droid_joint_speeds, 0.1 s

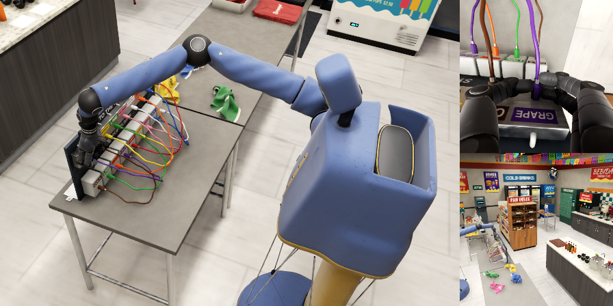R joints 105 2 -121 61 -67 23 62, 971 55 227, 8 0 -100, 1 100 0, 8, tips 0 -16 157, 15 13 159, -15 16 160. Torso joints 761. Base. Camera 151 1082 1547, 16 -69 -71, -95 -30 8

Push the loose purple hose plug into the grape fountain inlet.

[-0.01, -0.03, -0.03, -0.04, 0.02, -0.06, -0.02, 1.00, 0.000, 0.000, 0.000, 0.000, 0.000, 0.000, 0.000, 0.000, 0.000, 0.000, 0.000, 0.000, 0.00]
